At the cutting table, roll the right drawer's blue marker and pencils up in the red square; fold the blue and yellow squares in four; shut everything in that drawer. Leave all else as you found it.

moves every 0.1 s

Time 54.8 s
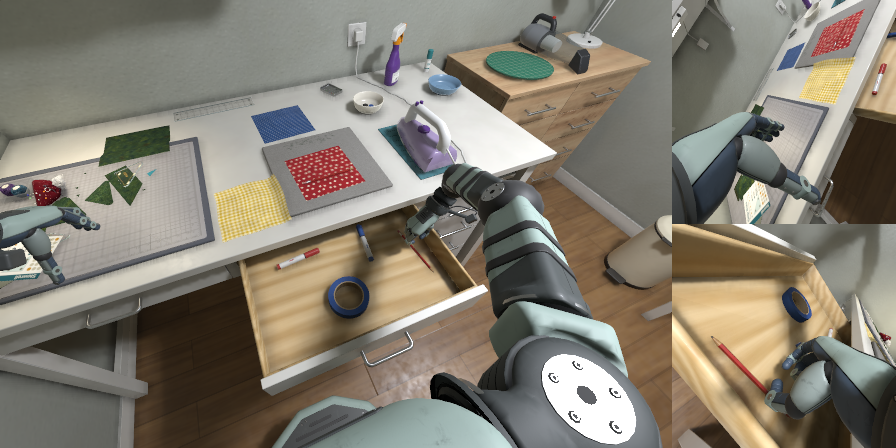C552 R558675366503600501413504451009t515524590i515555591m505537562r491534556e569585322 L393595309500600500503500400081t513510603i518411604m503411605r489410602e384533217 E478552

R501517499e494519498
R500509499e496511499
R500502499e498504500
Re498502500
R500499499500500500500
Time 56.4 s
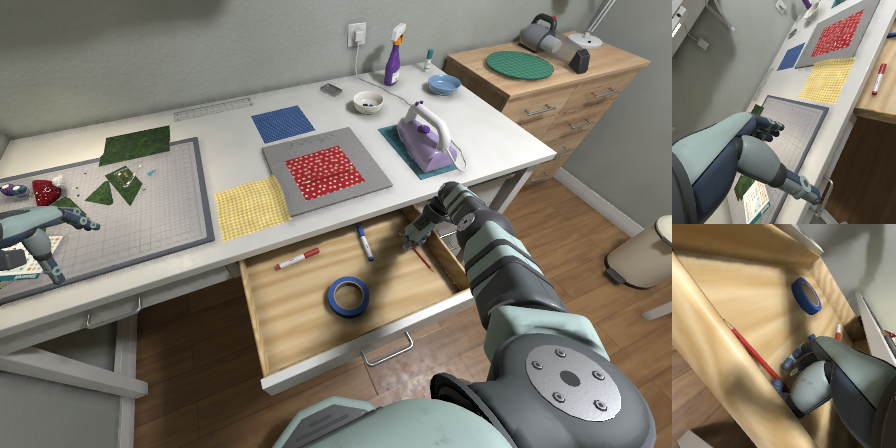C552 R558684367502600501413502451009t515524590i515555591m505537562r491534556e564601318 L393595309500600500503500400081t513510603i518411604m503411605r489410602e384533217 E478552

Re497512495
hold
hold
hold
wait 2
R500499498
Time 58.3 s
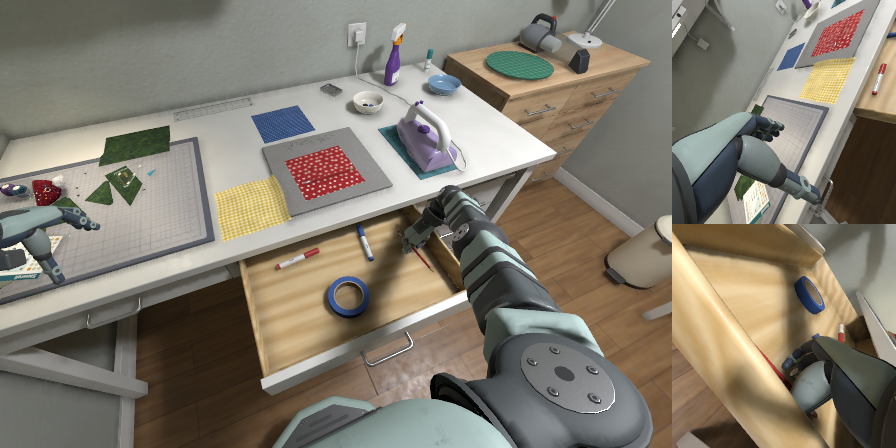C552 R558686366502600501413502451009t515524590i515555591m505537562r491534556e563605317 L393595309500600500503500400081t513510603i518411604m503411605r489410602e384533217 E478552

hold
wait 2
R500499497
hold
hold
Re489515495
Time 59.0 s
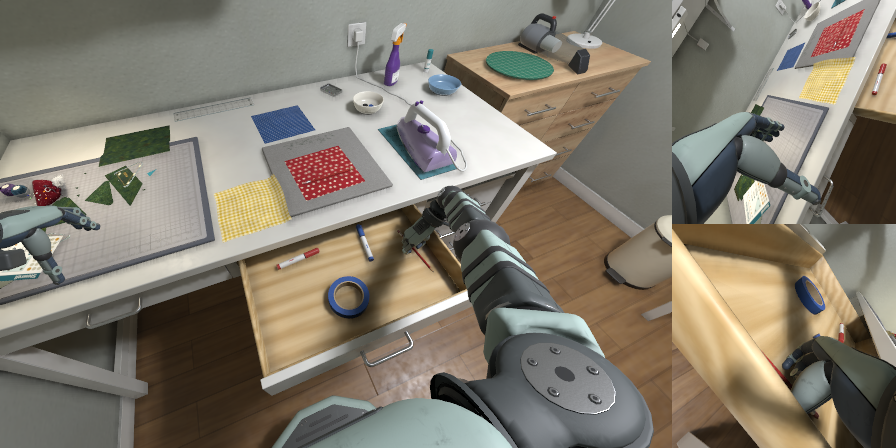C552 R558686366502600501413502451009t515524590i515555591m505537562r491534556e564604317 L393595309500600500503500400081t513510603i518411604m503411605r489410602e384533217 E478552

R500498498
hold
L500501499
R500499499
Re500501501 L500501498e501503502
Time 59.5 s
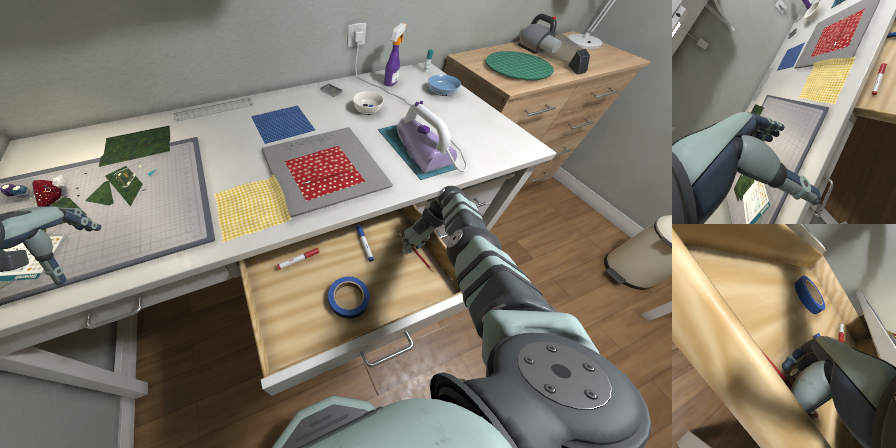C552 R558686366502600501413502451009t515524590i515555591m505537562r491534556e561608316 L393595309500600500503500400081t513510603i518411604m503411605r489410602e384533217 E478552

Re495509499 L500502498e501503502
Re492513497 L500502499e501503502
R499498498e493511497 L500502499e500503503
Re496507499 L501502499e500503502
Re495502502 L501502499e500503502
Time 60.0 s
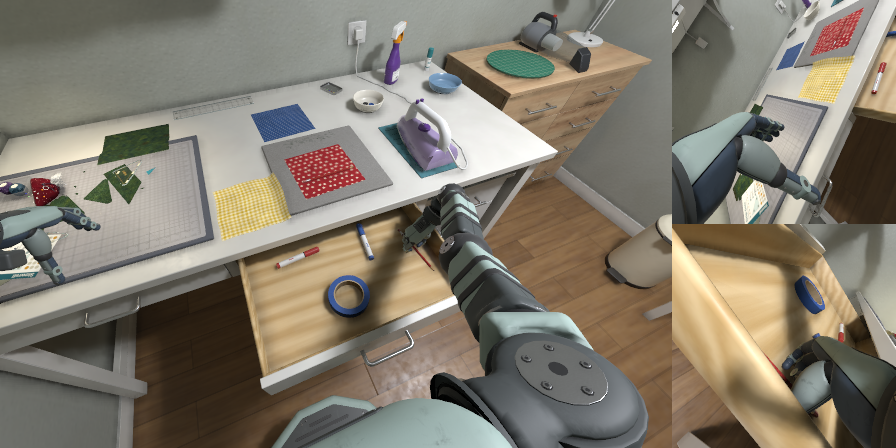C552 R558685366502600501413502451009t515524590i515555591m505537562r491534556e558611315 L393595309500600500503500400081t513510603i518411604m503411605r489410602e384533217 E478552

L500503499e501503502
L500504499e501504502
L500503499e500504502
R499498498 L500503498e500504502
L500503498e500504502
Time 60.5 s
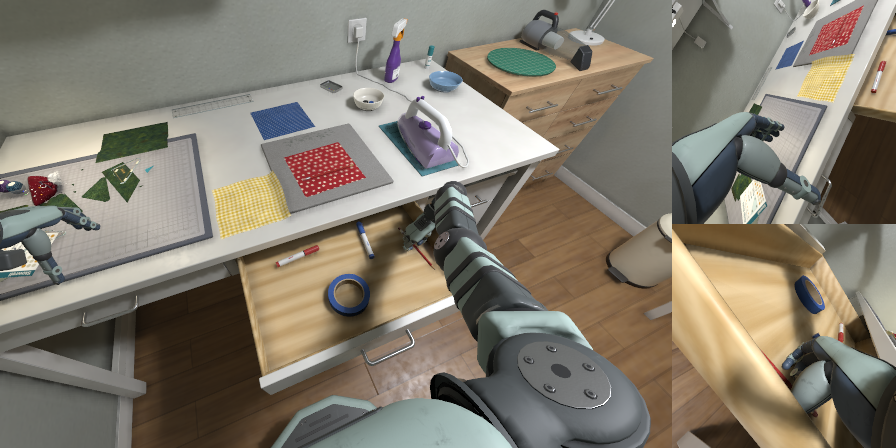C552 R558682366502600501413502451009t515524590i515555591m505537562r491534556e556609316 L393595309500600500503500400081t513510603i518411604m503411605r489410602e384533217 E478552

L500504499e500504502
R500499498 L500504499e500504503
L501504499e501503502
L501503499e501504502
L500503499e500504502
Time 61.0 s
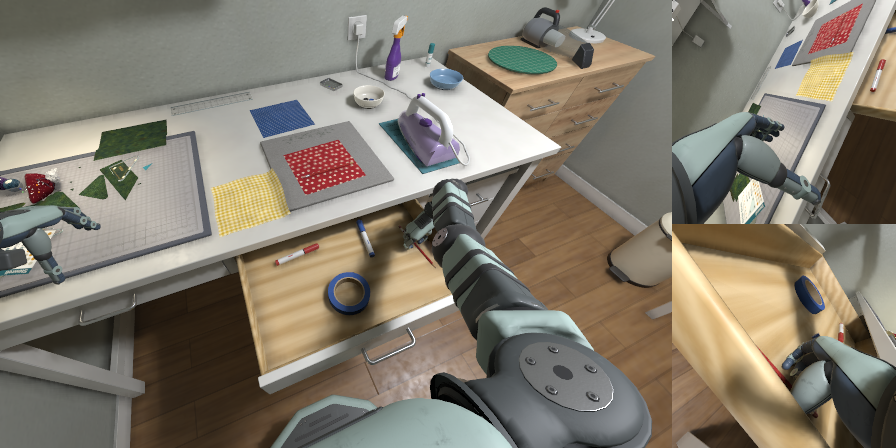C552 R558680366502600501413502451009t515524590i515555591m505537562r491534556e555608317 L393594309500600500503500400081t513510603i518411604m503411605r489410602e384533217 E478552

L500503498e500504502
L500503498e500504502
L500503499e500504502
L500503499
L501503499
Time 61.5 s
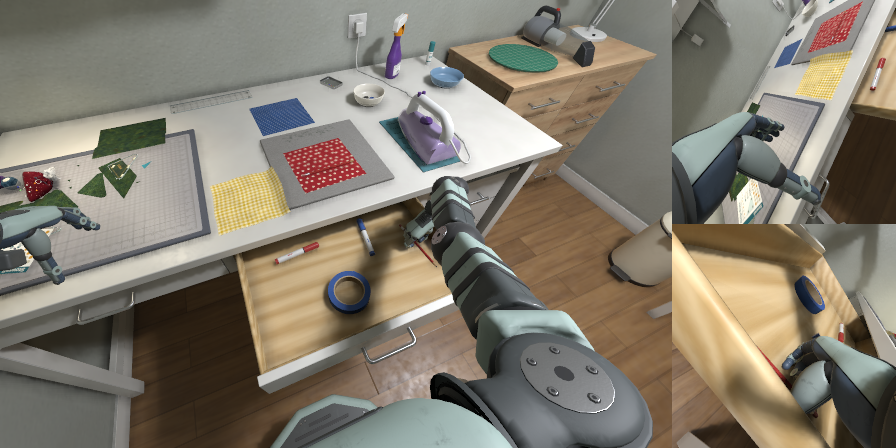C552 R558678366502600501413502451009t515524590i515555591m505537562r491534556e554607318 L393595309500600500503500400081t513510603i518411604m503411605r489410602e384533217 E478552

Re500499502 L501502499e501503502
L500502499
R500499498 L500501499
hold
L501501498
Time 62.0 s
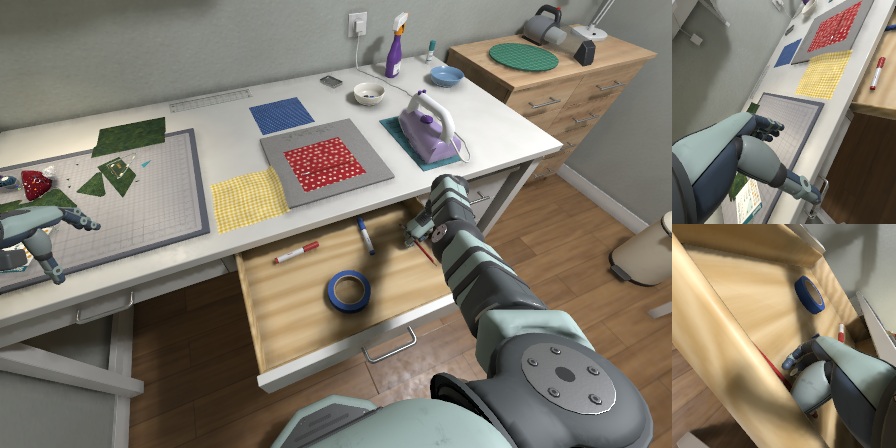C552 R558677366502600501413502451009t515524590i515555591m505537562r491534556e554606318 L393595309500600500503500400081t513510603i518411604m503411605r489410602e384533217 E478552

hold
hold
L500500499
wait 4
R500500498
hold
R500501499
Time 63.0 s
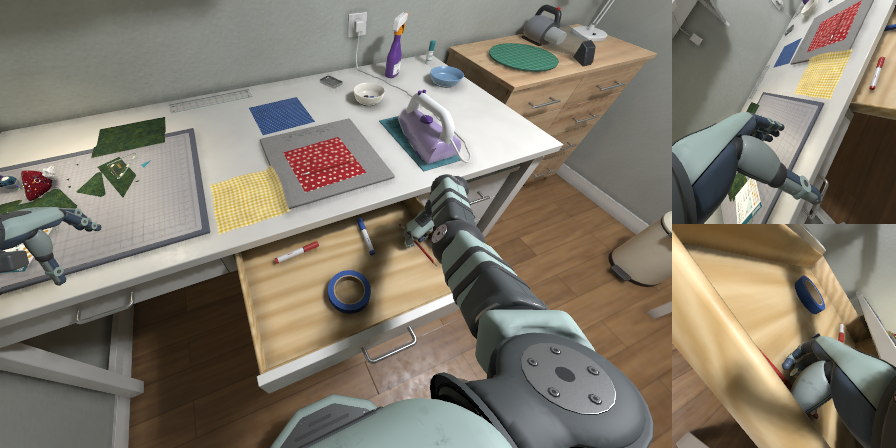C552 R558678366502600501413502451009t515524590i515555591m505537562r491534556e554606318 L393595309500600500503500400081t513510603i518411604m503411605r489410602e384533217 E478552

hold
Ri500500501
hold
hold
Ri499500501
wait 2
Rt500503500i500498501
Rt500505501i500496501
hold
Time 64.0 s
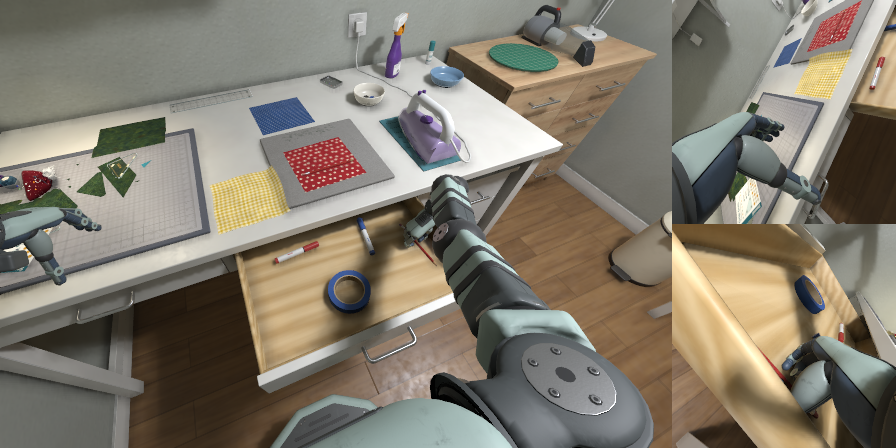C552 R558678367502600501413502451006t515526590i515553591m505537562r491534556e555606319 L393595309500600500503500400081t513510603i518411604m503411605r489410602e384533217 E478552

Rt500503500i501495500
Ri501495501
R501500498
Rt500502500i500496501
Rt500503500i500495500
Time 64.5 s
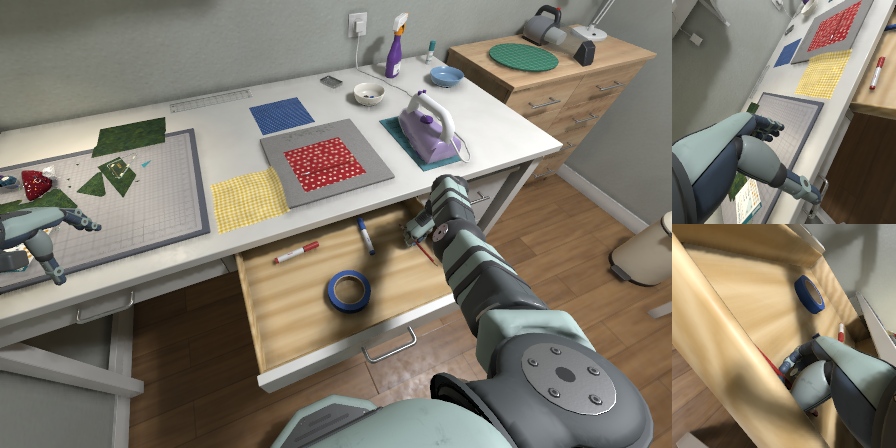C552 R558678366502600501413502451000t515529591i516547592m505537562r491534556e554606318 L393595309500600500503500400081t513510603i518411604m503411605r489410602e384533217 E478552

Rt500499500i500499500
Rt500501498i500498498m500500499r500500499
Rt501503497i501497497m500500497r500500497
Ri501497498
Rt501504499m500500497
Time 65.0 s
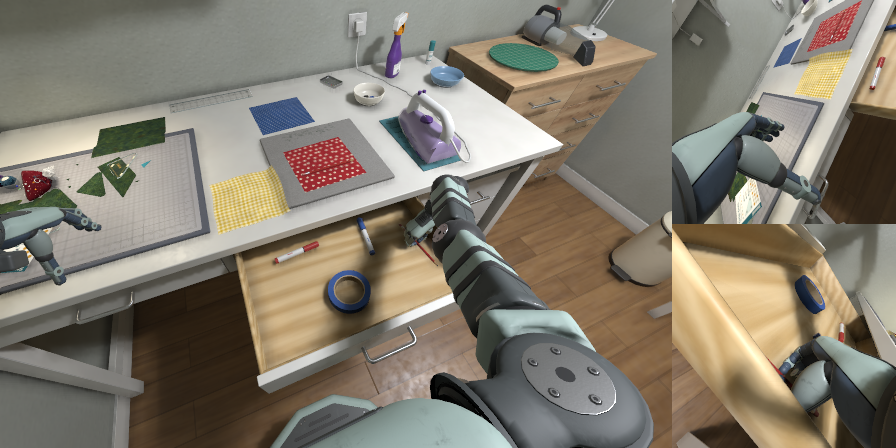C552 R558678366502600501413502451000t515530590i516545591m505537561r491534554e554606318 L393595309500600500503500400081t513510603i518411604m503411605r489410602e384533217 E478552

Ri500497499m500500497r500500498
Rt500503499r500500498
Rm500500497r500500498
Rr500500498
R500498498 L500498499
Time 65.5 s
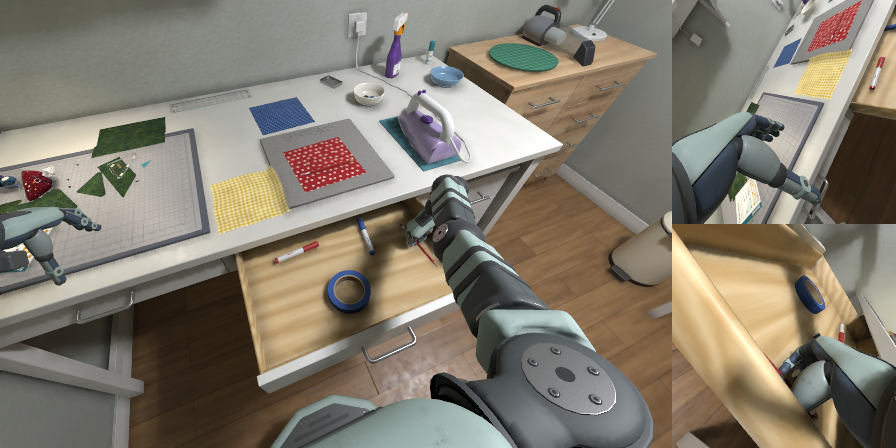C552 R558678366502600501413502451000t515530590i516545591m505537556r491534551e554606318 L393595309500600500503500400081t513510603i518411604m503411605r489410602e384533217 E478552

R500492498m500501498r500501498e499494500 L500491499e501493502
R500484498e500486500 L500484499e501485502
R500480498e501480500 L501481499e500481502
R500483498e501483500 L501484498e500484503
R500491498e501491500
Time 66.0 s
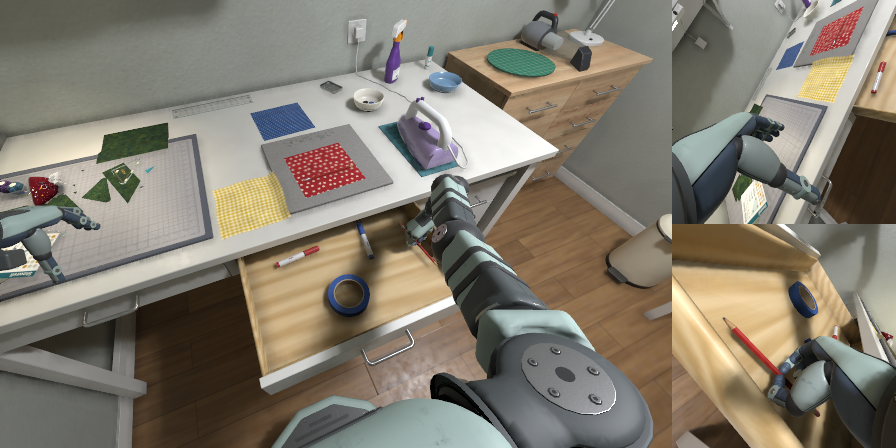C552 R558677366502600501413502451000t515530590i516545591m505538554r491535549e554606318 L393594309500600500503500400081t513510603i518411604m503411605r489410602e384533217 E478552

hold
hold
hold
hold
hold
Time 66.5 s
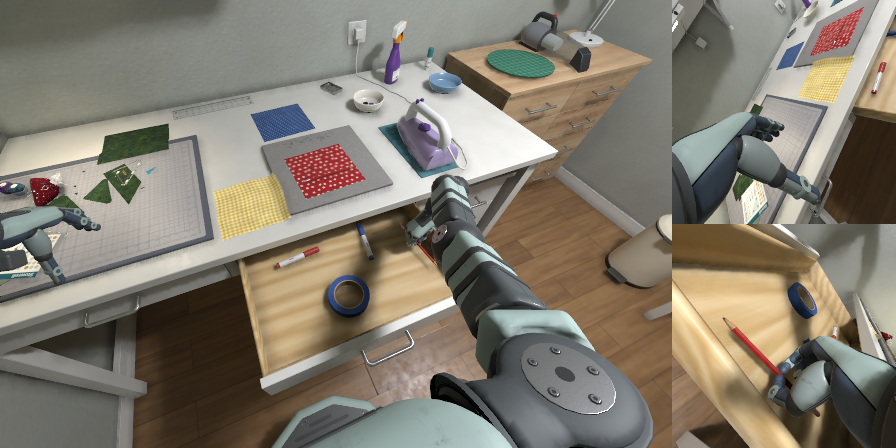C552 R558678366502600501413502451000t515530590i516545591m505538554r491535549e554606318 L393595309500600500503500400081t513510603i518411604m503411605r489410602e384533217 E478552

Re501496502
Re504492504 L500499499
hold
hold
hold
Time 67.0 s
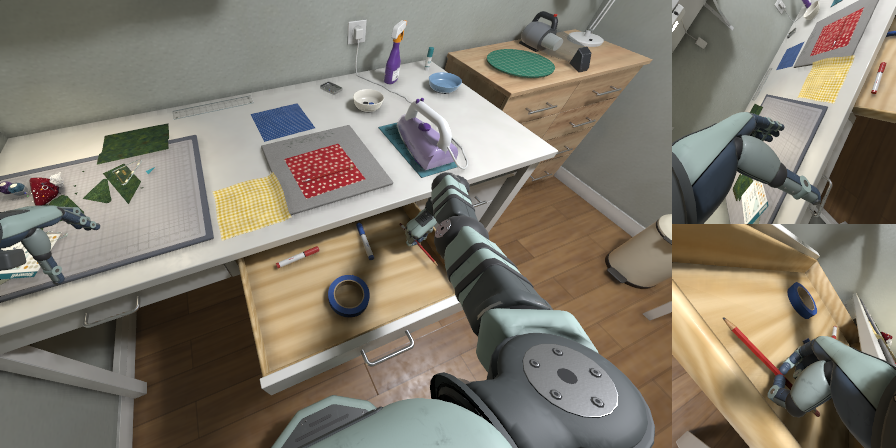C552 R558677366502600501413502451000t515530590i516545591m505538554r491535549e555604319 L393594309500600500503500400081t513510603i518411604m503411605r489410602e384533217 E478552

R498498501500502500500
R497498505499505500500
R497496507498507500500e509488503
R497493506498509500500e510486504
R498488503499511500500e510479506
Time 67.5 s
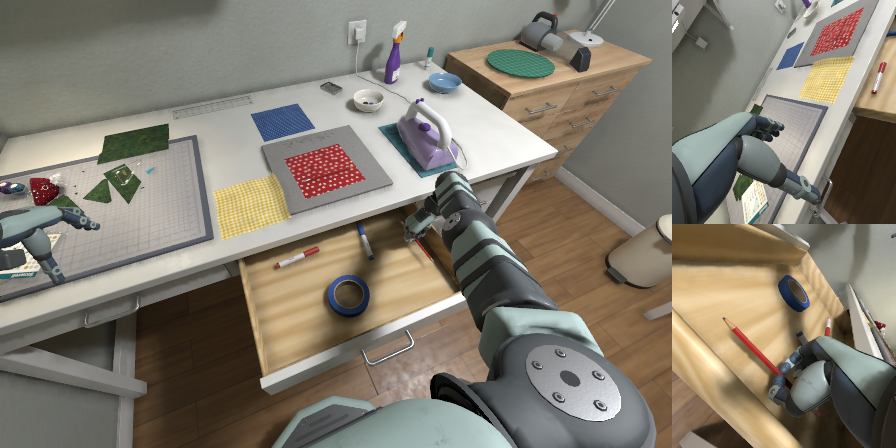C552 R557676369502600498409501459000t515530590i516545591m505538554r491535549e558600320 L393595309500600500503500400081t513510603i518411604m503411605r489410602e384533217 E478552

R499483498499513500500e514472507
R498474493499513501500e528462504
R497469490499512501500e541460497
R495467491500512501500e546469489
R494469493500512501500e542479484
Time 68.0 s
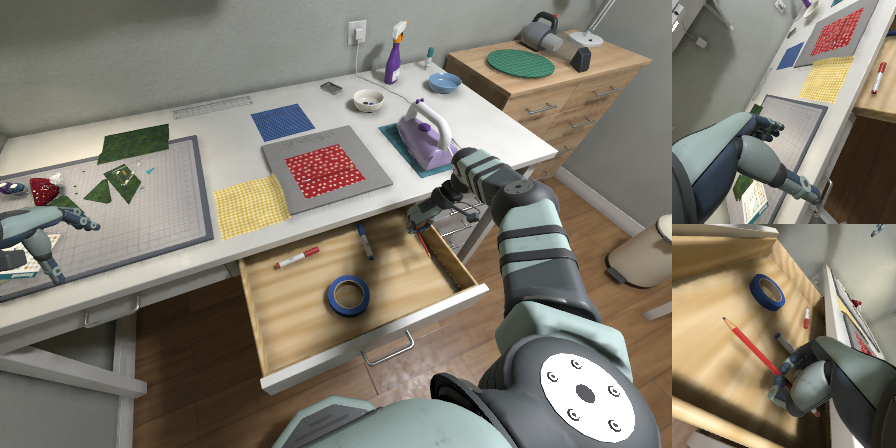C552 R555663367501600497402500482000t515530590i516545591m505538554r491535549e576582319 L393595309500600500503500400081t513510603i518411604m503411605r489410602e384533217 E478552

R492471495501511500500e537484483
R490472497501512500500e531486483
R489475497501512501500
R489477497501512501500
R488481498501512500500
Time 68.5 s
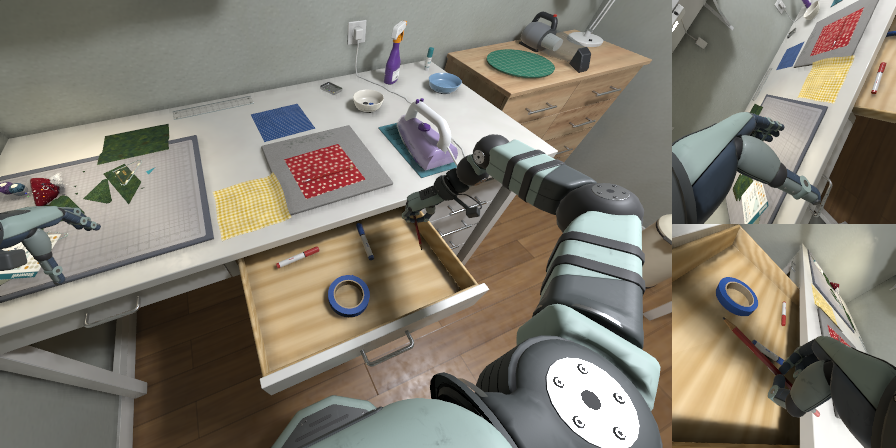C552 R551650366500600499400500502000t515530590i516545591m505538554r491535549e592576310 L393595309500600500503500400081t513510603i518411604m503411605r489410602e384533217 E478552

R487484500501512501500
R484486503501513502500
R481487507500513502500
R477488511500512501500
R474489515501512501500
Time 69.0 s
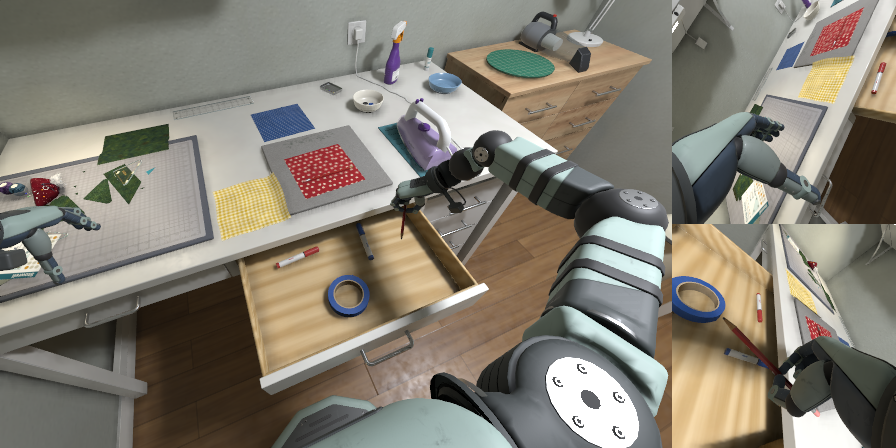C552 R543643369498600500403498525000t515530590i516545591m505538554r491535549e595575307 L393595309500600500503500400081t513510603i518411604m503411605r489410602e384533217 E478552

R472490517501512501500
R471491519501512501500
R472492520501512501500
R473494520501513502500
R474496518501513502500
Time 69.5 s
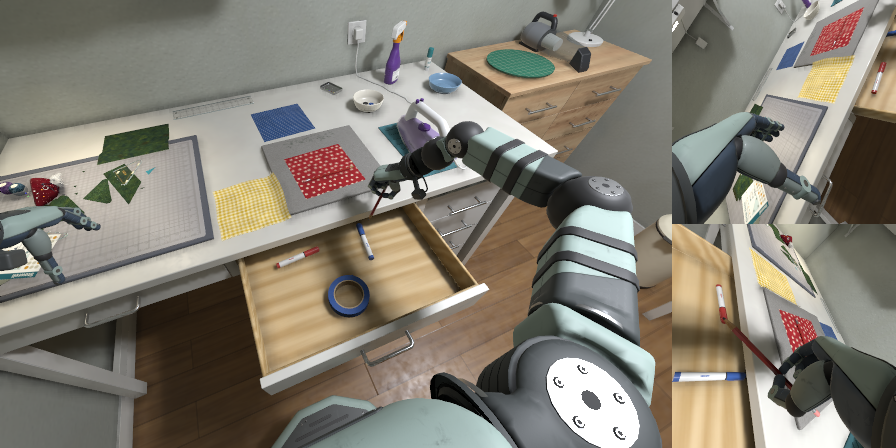C552 R526638380496600502412495548000t515530590i516545591m505538554r491535549e587575314 L393595309500600500503500400081t513510603i518411604m503411605r489410602e384533217 E478552

R476498517501512501500e480506513
R477499515501512501500
R478500513502512502500
R478499513503512502500
R478500513502512502500
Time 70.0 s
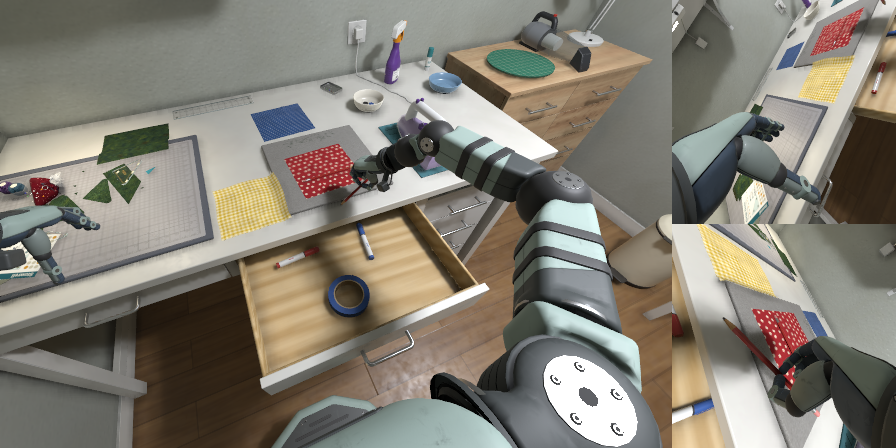C552 R515637388494600505424492565000t515530590i516545591m505538554r491535549e579577318 L393594309500600500503500400081t513510603i518411604m503411605r489410602e384533217 E478552

R478500514502513502500
R479501515502512501500
R481501516502512501500
R483501517502512502500
R486503518502512502500
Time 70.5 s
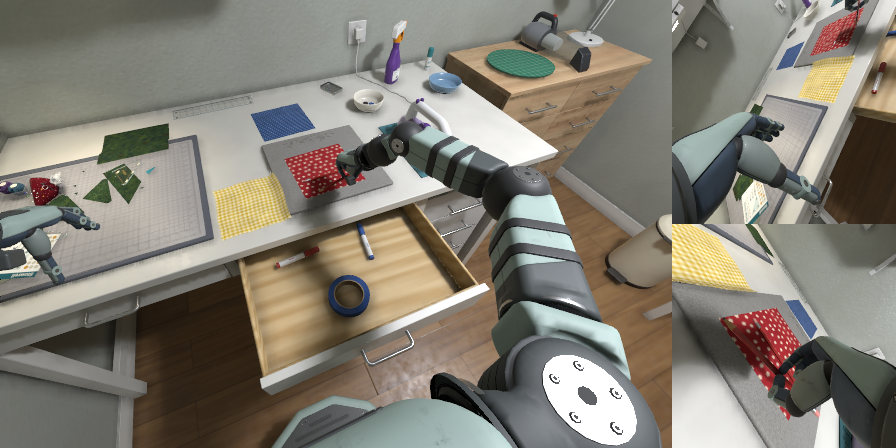C552 R503638398492599510443487581000t515530590i516545591m505538554r491535549e567579323 L393595309500600500503500400081t513510603i518411604m503411605r489410602e384533217 E478552

R488506520502511503500
R489511520502509503500
R491515519501508503500
R493514516501506503500
R495511512501505502500
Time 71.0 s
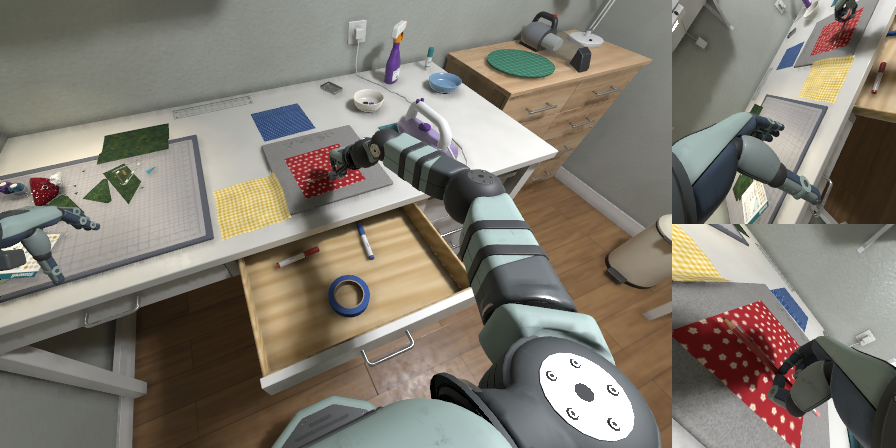C552 R497644408489599513457484589000t515530590i516545591m505538554r491535549e553583325 L393595309500600500503500400081t513510603i518411604m503411605r489410602e384533217 E478552

R498506505
hold
hold
hold
hold
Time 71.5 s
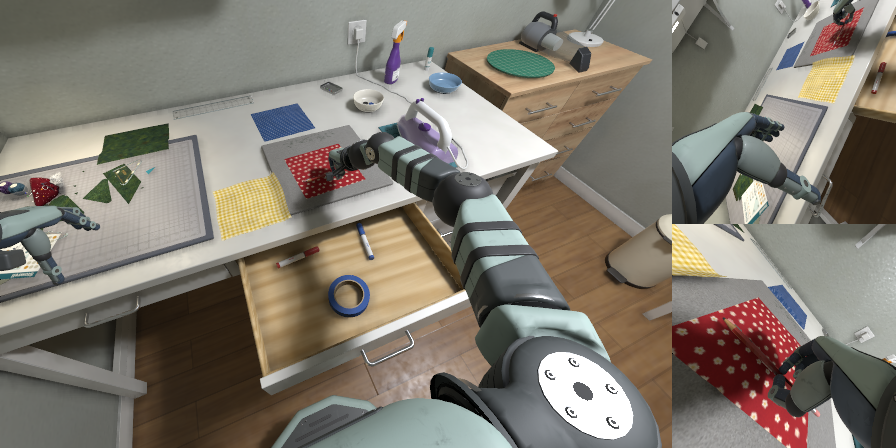C552 R496646411489598514460483590000t515530590i516545591m505538554r491535549e551584325 L393594309500600500503500400081t513510603i518411604m503411605r489410602e384533217 E478552

hold
hold
R501498499
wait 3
R501500499
R501502499
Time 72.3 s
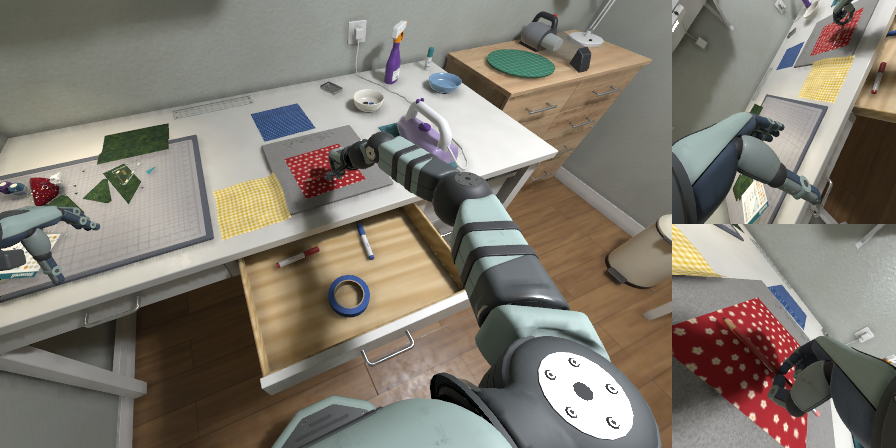C552 R497646411489598514460482590000t515530590i516545591m505538554r491535549e550584325 L393595309500600500503500400081t513510603i518411604m503411605r489410602e384533217 E478552

R501503498
R500503498
R501504498t500503499i501496498r500501499
R501504498
R501503499
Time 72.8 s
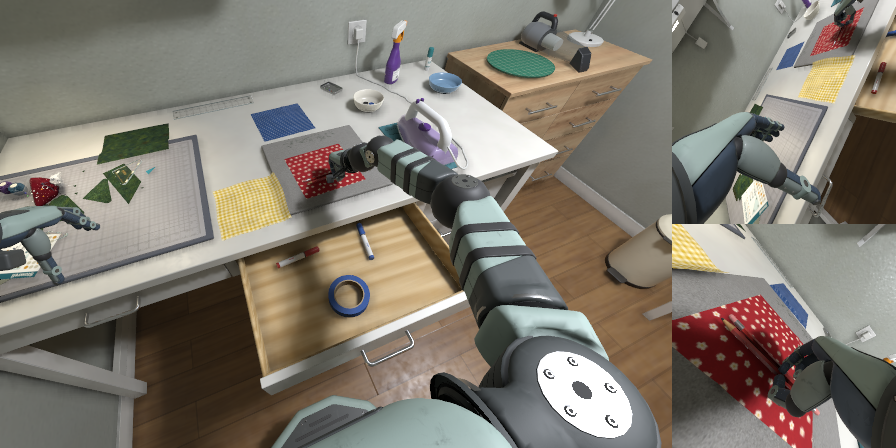C552 R497648411489598514460483590000t515530590i516545591m505538554r491535548e550585325 L393595309500600500503500400081t513510603i518411604m503411605r489410602e384533217 E478552

R500503499
R501504498
R501504498
hold
hold
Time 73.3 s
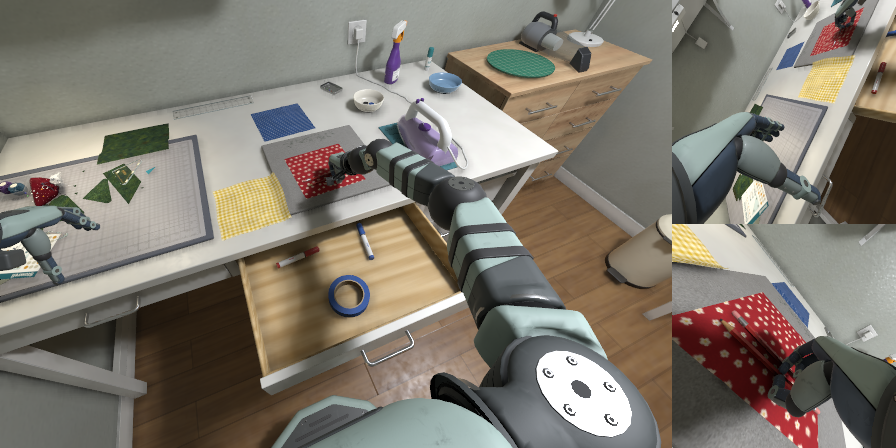C552 R496650411489598514460482590000t514530590i516545591m505538554r491536548e549586325 L393594309500600500503500400081t513510603i518411604m503411605r489410602e384533217 E478552

hold
Rt500502500i500498499
Rt501500500i500499500
Rt500499500i500501500
hold
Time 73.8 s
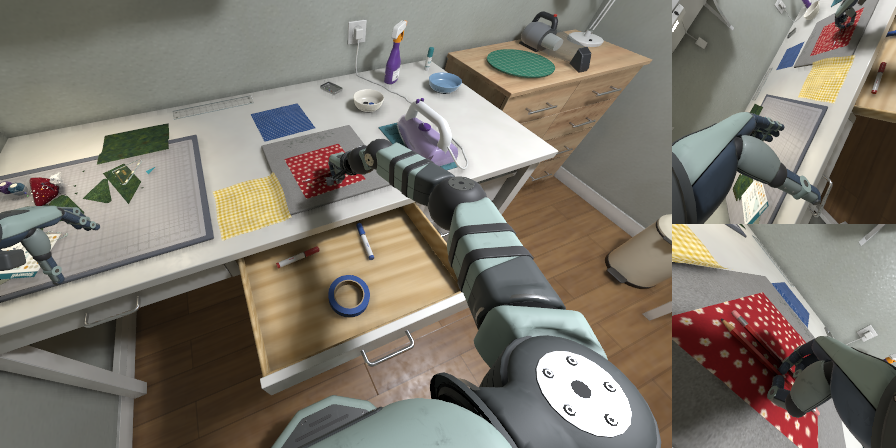C552 R496650411489598514460483590000t515529590i516546592m505538554r491536548e549586325 L393595309500600500503500400081t513510603i518411604m503411605r489410602e384533217 E478552

Rt500499500i500502500
R501498499t500499500
R501495498t500496500i500503500e498503500
R501491498t500497500i499505500m500499503r500499502
R502487497t500499500m500500505r500499504
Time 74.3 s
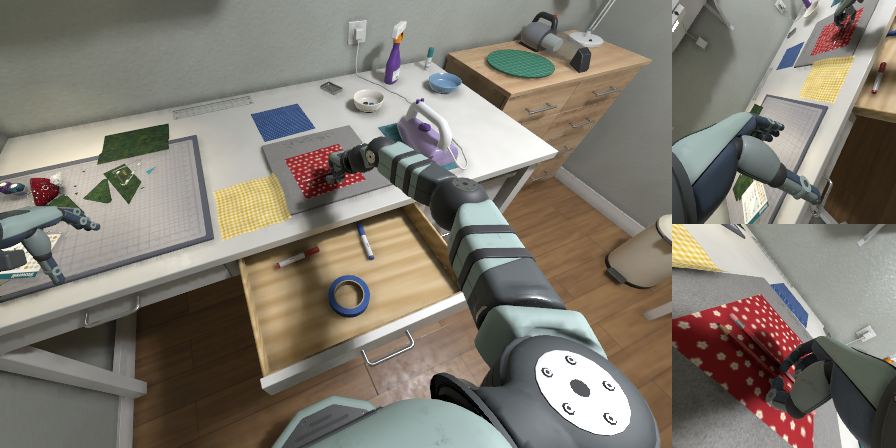C552 R497648411489598514460483590005t515526590i516550592m505537555r491535549e550587325 L393595309500600500503500400081t513510603i518411604m503411605r489410602e384533217 E478552

R501483497m500499506r500499505
R501479496m500500505r500499505
R502480495
R502486496r500500502
Rm500500501r500500501
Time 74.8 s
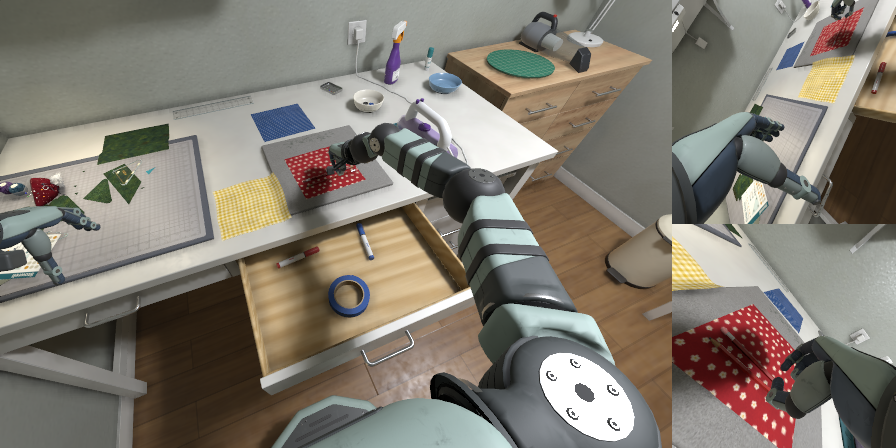C552 R497640409489598514460482590005t514526590i515552592m505537561r491534555e554582326 L393595309500600500503500400081t513510603i518411604m503411605r489410602e384533217 E478552

Rr500500501
Rm500500501
hold
hold
Rt500499502i500501502m500500501
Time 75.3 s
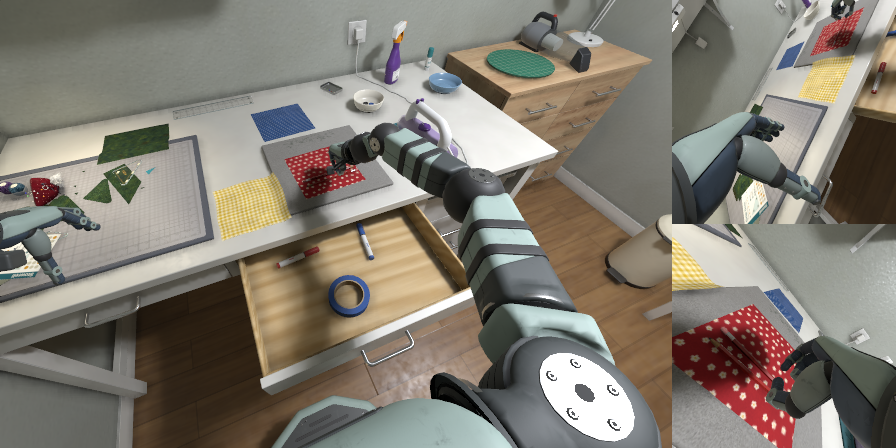C552 R497640409489598514460482590005t514526590i515552592m505537562r492534555e554582325 L393595309500600500503500400081t513510603i518411604m503411605r489410602e384533217 E478552

Rt500494507i499509509m499500509r500499504
Rt500480514i499522513m498512529r500500521
Rt499471512i501531510m498537540r498522542
Rt500472507i501526504m499549533r498546543
Rt499481500i504516499m500537515r497555526
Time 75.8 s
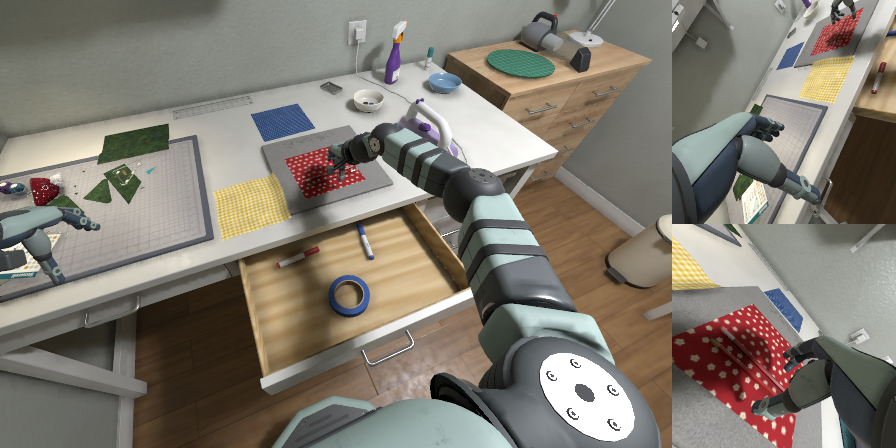C552 R497640409489598514460482590071t514496605i515586605m503574605r489561602e554582325 L393595309500600500503500400081t513510603i518411604m503411605r489410602e384533217 E478552

Rt499490499m500521502r500534508
Rm500510500r500516498
Rt499498499m500507500r501507498
R501499497
R503498494500498499500
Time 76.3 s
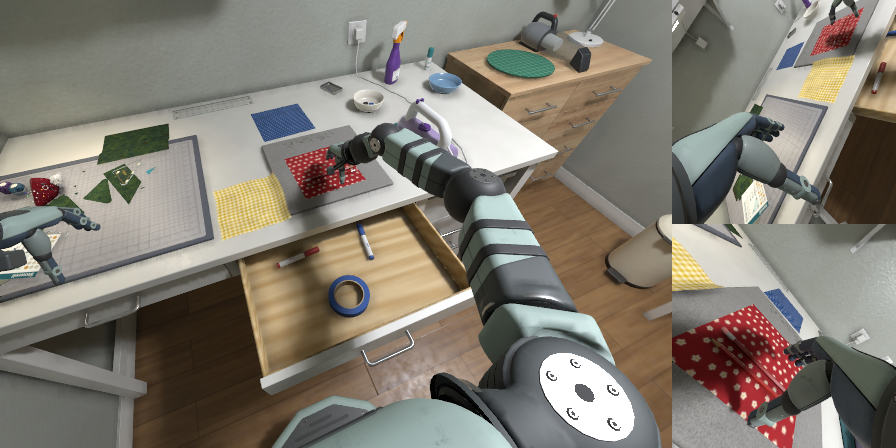C552 R497640409489598514460483590081t513490603i518589604m503589606r490589602e555582325 L393595309500600500503500400081t513510603i518411604m503411605r489410602e384533217 E478552

R505497490500495498500
R507496485500492497500r500501500
R509496482501490496500
R510496479501489496500
R510497478500488495500
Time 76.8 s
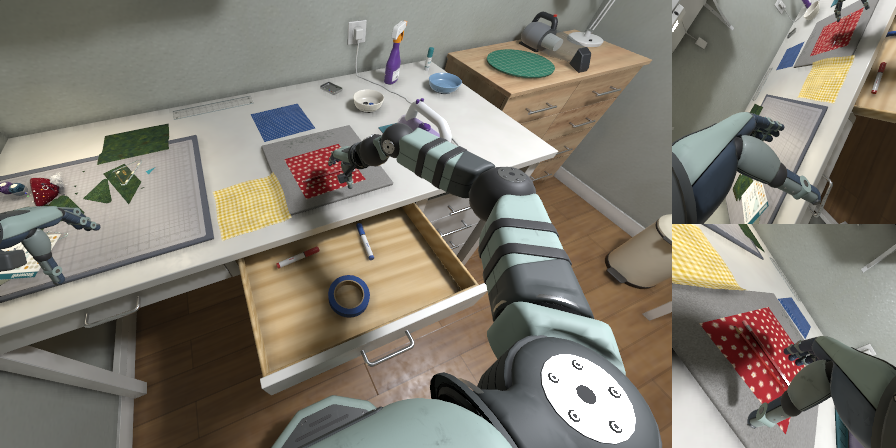C552 R501639400493599514444485582081t513490603i518589604m503589605r490590602e564580324 L393595309500600500503500400081t513510603i518411604m503411605r489410602e384533217 E478552

R510498478500487495500
R510498479500487495500
R511498479500487495500e515500495
R510498480501488495500e514500495
R510499480501488495500
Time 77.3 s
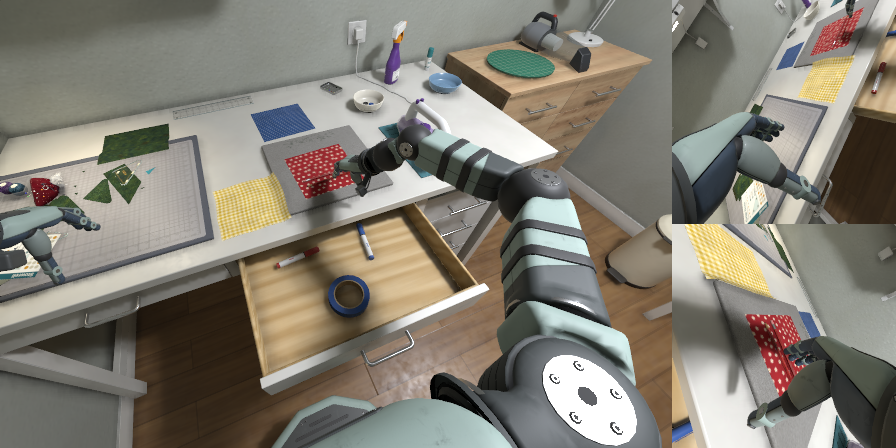C552 R507638390500599514426490566081t513490603i518589604m503589605r490590602e574578321 L393595309500600500503500400081t513510603i518411604m503411605r489410602e384533217 E478552

R509499481500488495500
R510499482500487496500
R510500482501487496500
R511500482502487497500
R511501481503487498500
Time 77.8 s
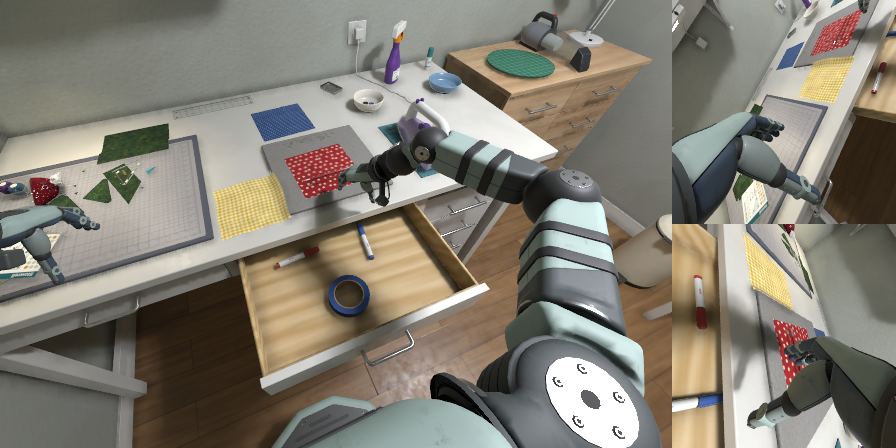C552 R512638381503599517412495547081t513490603i518589604m503589605r490590602e581576317 L393594309500600500503500400081t513510603i518411604m503411605r489410602e384533217 E478552

R512502481503487498500
R513504480503487498500
R512505481503487498500
R512506482503487498500
R512507483503487498500
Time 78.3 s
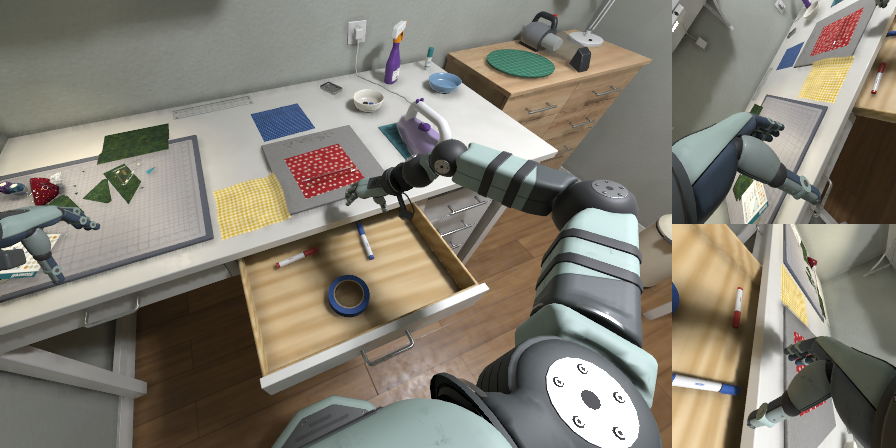C552 R518640372502597523404496526081t513490603i518589604m503589605r490590602e590575312 L393594309500600500503500400081t513510603i518411604m503411605r489410602e384533217 E478552

R511508484502487498500
R510509486502487498500
R508509489503487499500
R506511491503487498500
R504513494503487498500t500508502i500494502m500498500r500498500
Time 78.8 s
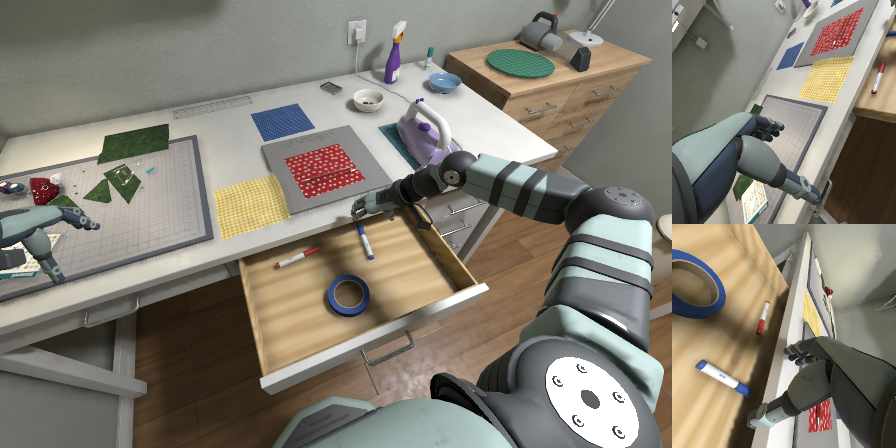C552 R522645366499596528400499502081t513490603i518589604m503589605r490590602e594576309 L393594309500600500503500400081t513510603i518411604m503411605r489410602e384533217 E478552

R502519497502487499500t500510502i500491502m500495500r500494500e494510503
R500525499502488500500t500511501i500490501m500491500r500491500
R499533500503488500500t500510500i500490500m500489500r500490500
R499537502503489500500t500510500i500491499m500489500r500489500
R499536504501493500500t500511500i500490500m500489500r500489500
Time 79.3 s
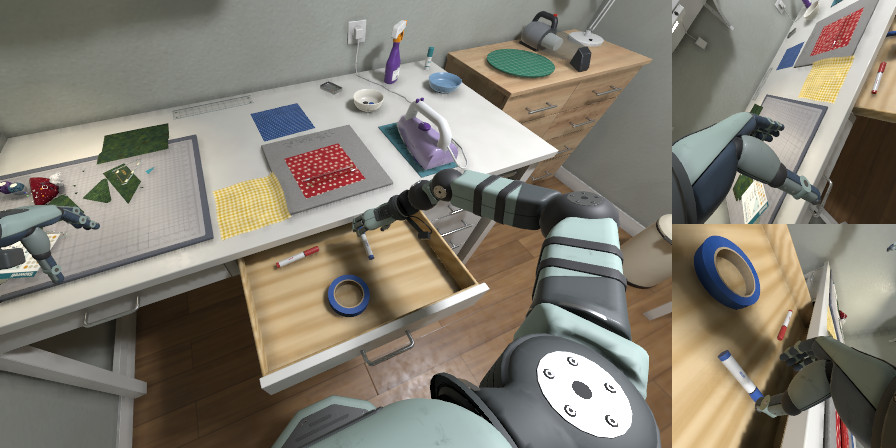C552 R522662366493595531402500478057t513506605i518573605m504576605r490576602e589582312 L393594309500600500503500400081t513510603i518411604m503411605r489410602e384533217 E478552

R498529506501497500500t500506500i500490500m500489500r500489500
R498522506t500506500i500495500m500493500r500495500
R499516504t500504500i500496500m500495500r500495500
R500508502t500501500i500499500m500499500r500496500
Rt500506499i500495499m500498499
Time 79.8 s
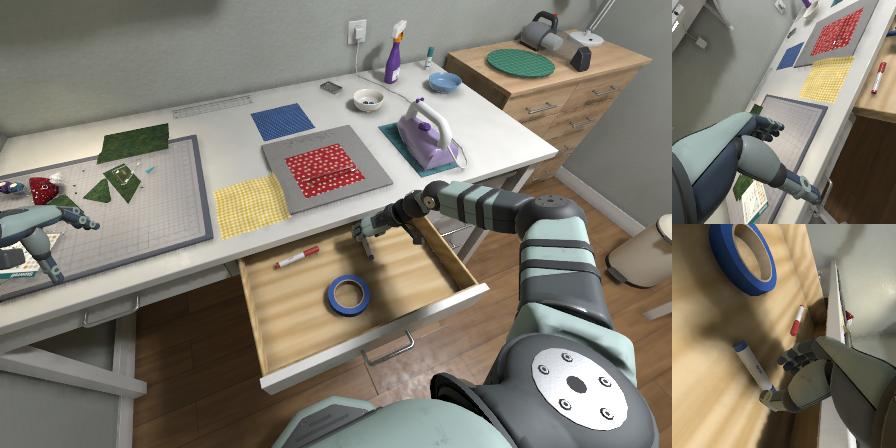C552 R521672369492595532403500477041t513513605i518565605m504567605r490567602e583587315 L393594309500600500503500400081t513510603i518411604m503411605r489410602e384533217 E478552

Rt500501500i500499500m500498500
Rt500505500i500497500m500498500
R500499500t500499500i500501500
R499503501t500499500i500501500
R499507502
R499509502
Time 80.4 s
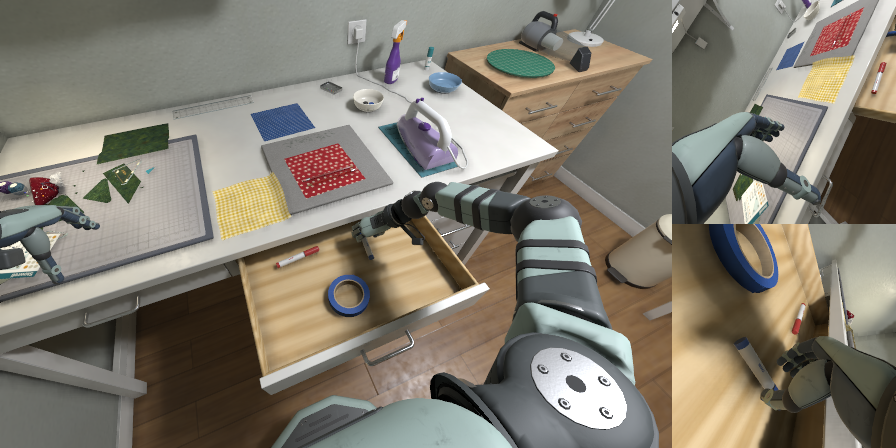C552 R521674370492594532403500477037t513515604i518564605m504565605r490565602e582588315 L393594309500600500503500400081t513510603i518411604m503411605r489410602e384533217 E478552

R498508502
R498508502
R499508502
R499509502
R499508502
